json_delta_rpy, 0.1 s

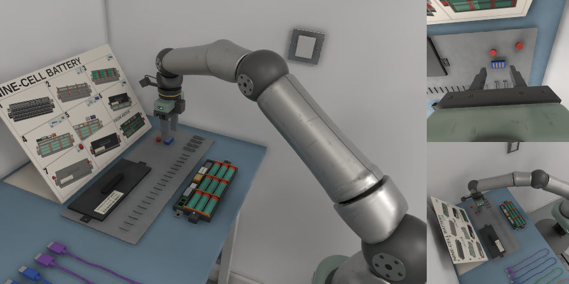R 641 -315 848, 0 1 -100, 2 -100 -1, 52. Camera 229 459 1379, 27 -80 -54, -93 -37 8

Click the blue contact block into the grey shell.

{"arm": {"position": {"x": 1.1, "y": -0.2, "z": -1.1}, "rotation": {"roll": -0.2, "pitch": 0.1, "yaw": 0.0}}}
